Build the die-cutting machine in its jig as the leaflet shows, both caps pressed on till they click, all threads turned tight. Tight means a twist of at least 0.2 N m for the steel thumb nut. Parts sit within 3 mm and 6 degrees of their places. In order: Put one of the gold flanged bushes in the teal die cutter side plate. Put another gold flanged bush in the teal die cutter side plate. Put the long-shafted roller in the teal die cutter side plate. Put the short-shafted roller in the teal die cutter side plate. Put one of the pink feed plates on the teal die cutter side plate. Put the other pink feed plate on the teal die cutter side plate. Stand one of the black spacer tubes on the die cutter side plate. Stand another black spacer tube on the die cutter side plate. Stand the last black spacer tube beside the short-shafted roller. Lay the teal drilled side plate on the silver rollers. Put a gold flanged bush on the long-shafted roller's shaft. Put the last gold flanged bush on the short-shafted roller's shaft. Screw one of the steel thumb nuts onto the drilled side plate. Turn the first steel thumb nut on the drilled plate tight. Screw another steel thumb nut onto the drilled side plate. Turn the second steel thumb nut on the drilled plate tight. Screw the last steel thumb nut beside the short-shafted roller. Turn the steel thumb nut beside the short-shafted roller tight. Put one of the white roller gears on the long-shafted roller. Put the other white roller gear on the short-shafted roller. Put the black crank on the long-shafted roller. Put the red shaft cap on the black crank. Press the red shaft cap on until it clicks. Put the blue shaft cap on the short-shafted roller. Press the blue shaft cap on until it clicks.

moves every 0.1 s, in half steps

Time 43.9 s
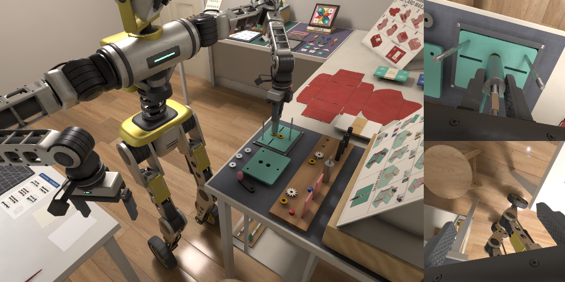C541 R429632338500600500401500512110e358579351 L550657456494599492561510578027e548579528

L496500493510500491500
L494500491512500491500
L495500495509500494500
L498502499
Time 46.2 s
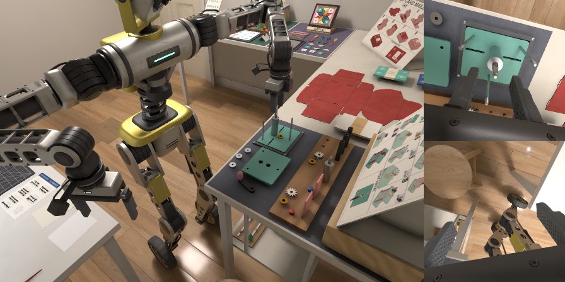C541 R429632338500600500401500512110e358579351 L550641453500600500563500578044e550576524

L540468419500510500500e542474418
L544494403500510500500e543472401
L547508400500510500500
L549512399500512500500
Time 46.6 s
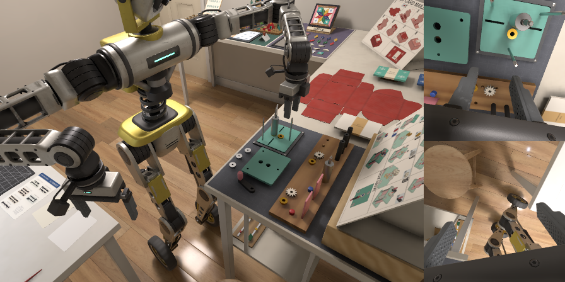C541 R429632338500600500401500512110e358579351 L559638434500600500568500573044e559571505

L549514399500512500500
L549514398498512499500
L549514398498512499500
L549514399500512500500
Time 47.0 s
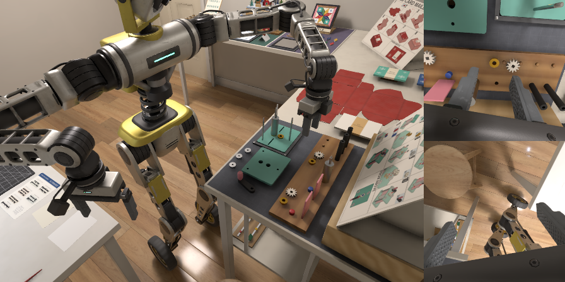C541 R429632338500600500401500512110e358579351 L569641411500600500575500567044e562572482

L548520402500512500500
L545528407498512499500
L535536430498508499500
L520544466499504498500
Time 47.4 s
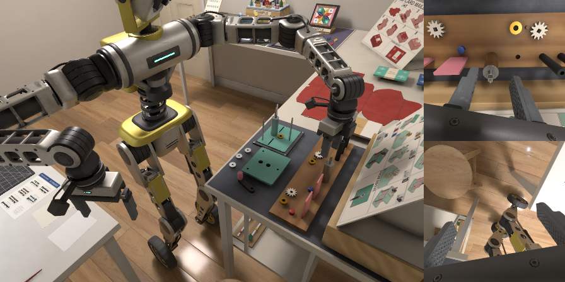C541 R429632338500600500401500512110e358579351 L578646392499600500580501560044e558577460

L508540490
L502522499
hold
hold
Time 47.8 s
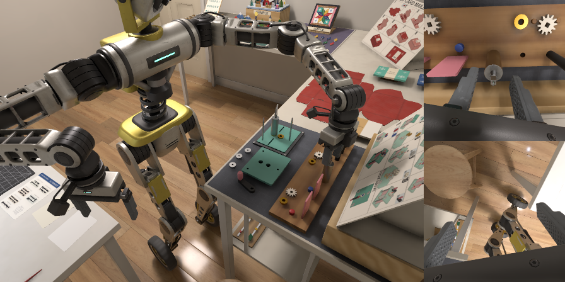C541 R429632338500600500401500512110e358579351 L579651391500600500580500560044e557580458

L500512500
L499524498
L498532499
L500530500
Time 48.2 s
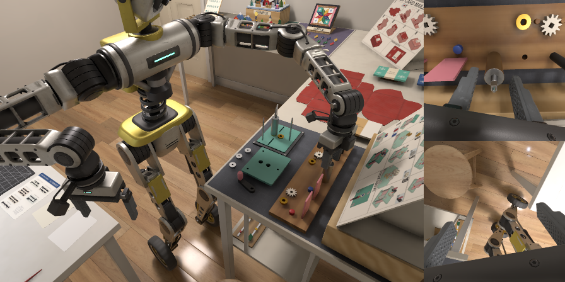C541 R429632338500600500401500512110e358579351 L579654391500600500580500560044e557582457

L500528500
L500524500
L500514500e498502494
Le499492496
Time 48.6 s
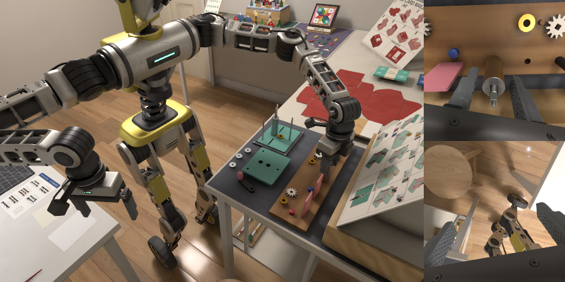C541 R429632338500600500401500512110e358579351 L579660391500600500580500560044e556584456

hold
hold
L500500500500500500460
L500500500500500500460
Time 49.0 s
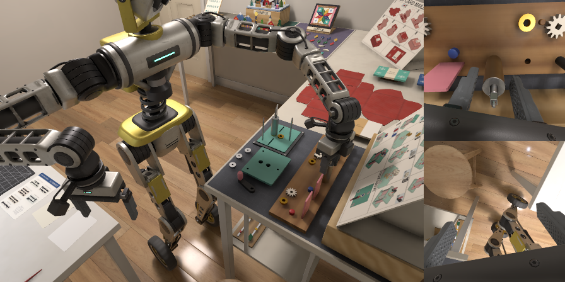C541 R429632338500600500401500512110e358579351 L579660391500600500580500560044e556583456

L500500500500500500464
hold
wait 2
L500478500
L499456504
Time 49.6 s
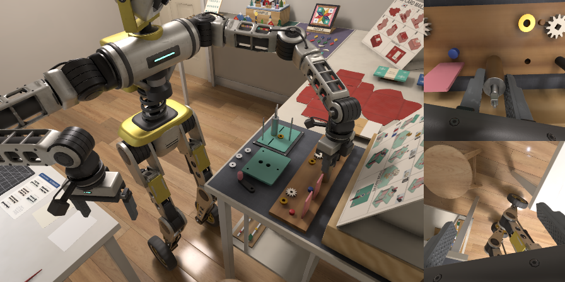C541 R429632338500600500401500512110e358579351 L579660391500600500580500560027e556583456

L491438521500496500500
L479432545500494500500
L471436570500492500500
L465444586500490500500
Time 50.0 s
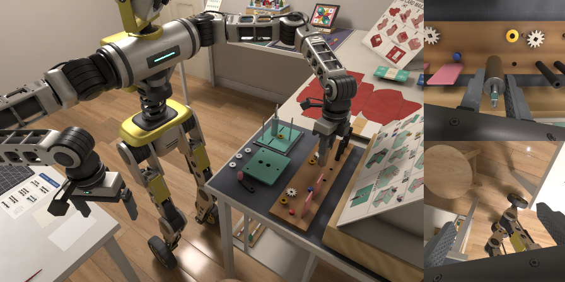C541 R429632338500600500401500512110e358579351 L576647397501600500578500562027e560574469

L461450594500488500500
L459448594501488502500
L461448594501488502500
L461448594500488500500
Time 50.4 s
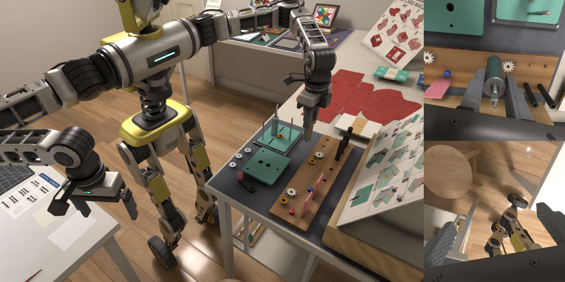C541 R429632338500600500401500512110e358579351 L567635420500600500572500570027e561569491

L461450594500488500500
L461454594501488502500
L460472596501488502500
L461498592500488500500
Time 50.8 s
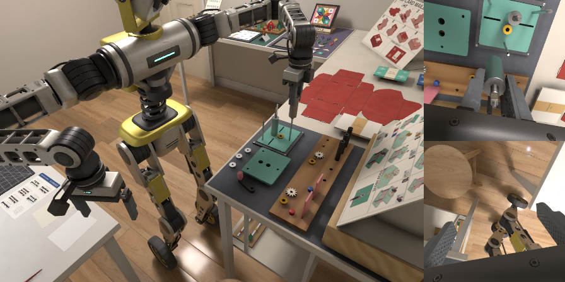C541 R429632338500600500401500512110e358579351 L559627440500600499565500576027e556570513

L473544568502492499500
L485586537502496501500
L494606514
L499602504
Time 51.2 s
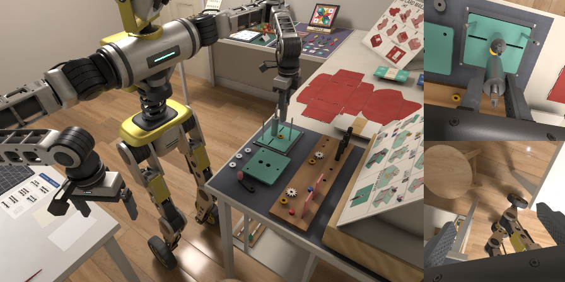C541 R429632338500600500401500512110e358579351 L555639450500600500562500578027e552575521

Re500502500 L501580502e508508485
L498554501
L499526498
hold
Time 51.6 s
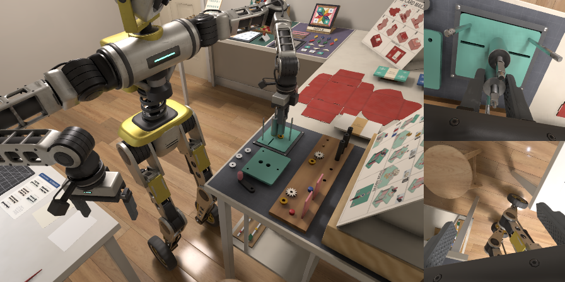C541 R429632338500600500401500512110e358579351 L555656450500600500562500578027e554577518

hold
hold
hold
L504500505489498507500
L508502508483498513500
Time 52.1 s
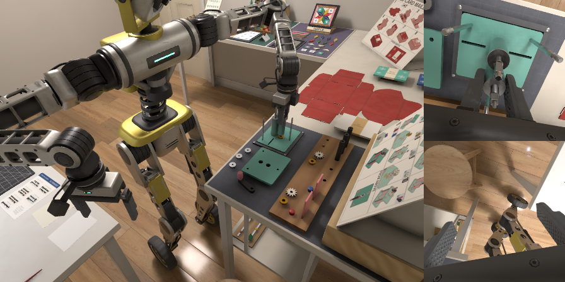C541 R429632338500600500401500512110e358579351 L555656451496600495561506579027e553577520

L506502507488500509500
L502502501
L500502500
L501500502
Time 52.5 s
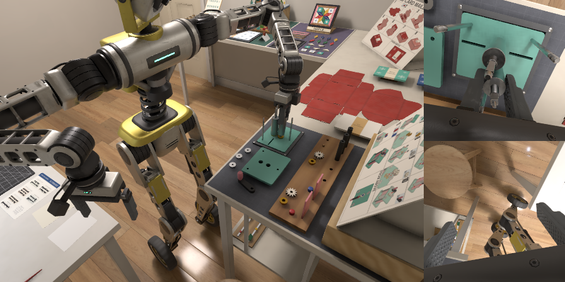C541 R429632338500600500401500512110e358579351 L556657451494599492562510578027e551578523

L500498500505500495500
L496498495510500491500
L494500491512500491500
L494502493509500494500
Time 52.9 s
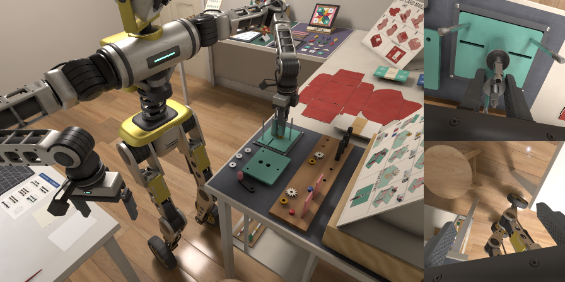C541 R429632338500600500401500512110e358579351 L555657450500600499562501578027e553578519

L497504497
L498506501
L500506500
L500506500
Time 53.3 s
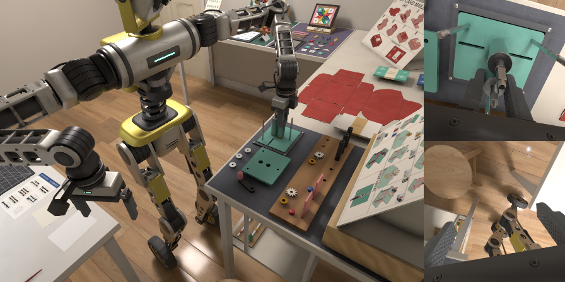C541 R429632338500600500401500512110e358579351 L555659450500600499562501578027e554578518

hold
L500500500
hold
hold
L500500500502500499510
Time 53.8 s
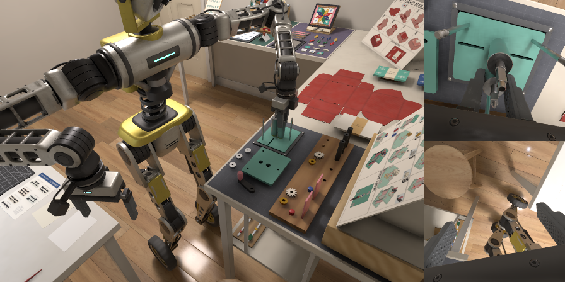C541 R429632338500600500401500512110e358579351 L555660450500600499562500578027e554578518

hold
hold
hold
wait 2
L498496501
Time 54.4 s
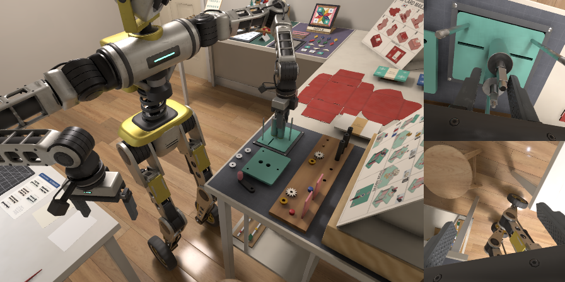C541 R429632338500600500401500512110e358579351 L555660450500600500562500578037e554578517

L498476501
L500450500
L501424498500498500500
L502412491500494500500
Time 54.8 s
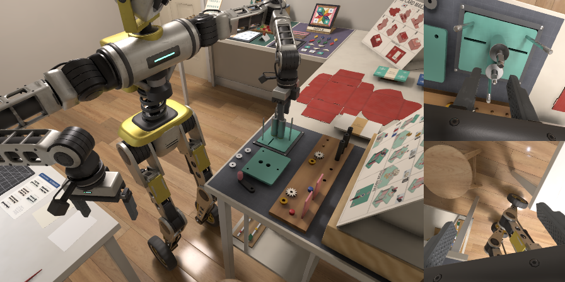C541 R429632338500600500401500512110e358579351 L555647450500600500561500579037e553576520

L506428463500478500500e512474476
L512452430501458502500
L516478406501444502500
L518496398500438500500
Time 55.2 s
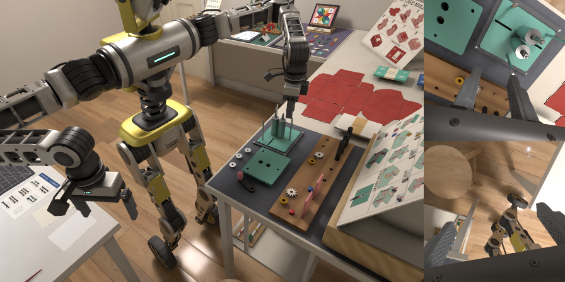C541 R429632338500600500401500512110e358579351 L557638434500600500532500595037e558571508

L518504398500436500500
L519504395500436500500
L519504395500436500500
L518502398499436498500e500492401
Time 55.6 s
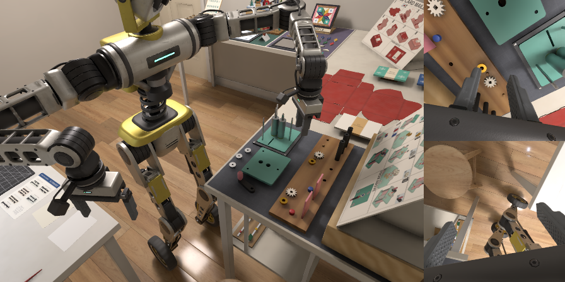C541 R429632338500600500401500512110e358579351 L561639411499600501485499599037e562570485

L518502398498436499500
L520502397498436499500
L520504397500436500500
L518508400500438500500
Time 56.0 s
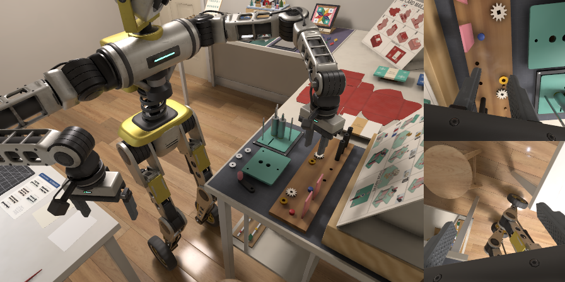C541 R429632338500600500401500512110e358579351 L565640389499600500441499581037e558571462

L517524410499444498500
L513540428499454498500
L509548458499474498500
L505544486
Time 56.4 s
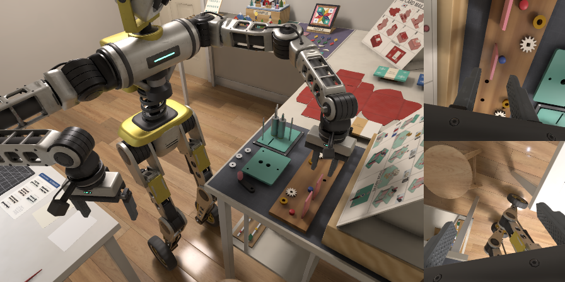C541 R429632338500600500401500512110e358579351 L567648376500600501421500561037e551577445

L502526501
L501510504
hold
hold
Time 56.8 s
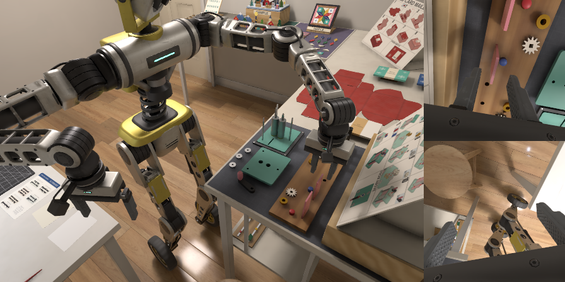C541 R429632338500600500401500512110e358579351 L567650376500600500421500562037e551579445

L501512498498500501483
L499524498
L498530499500502500500
L498530499
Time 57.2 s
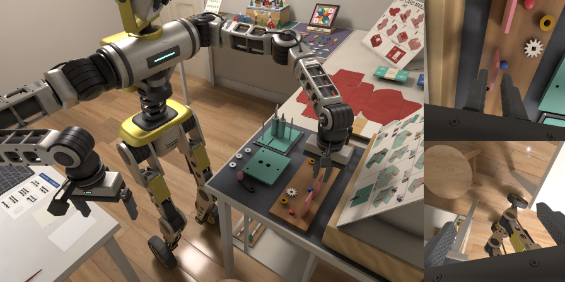C541 R429632338500600500401500512110e358579351 L567655376500600500422500562020e550581444

L499528498
L500524500
L501514502
hold
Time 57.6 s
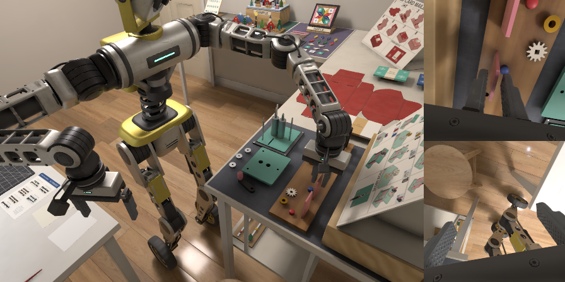C541 R429632338500600500401500512110e358579351 L567659376500600500422500562020e549584443

hold
hold
L500500500500500500481
hold
hold
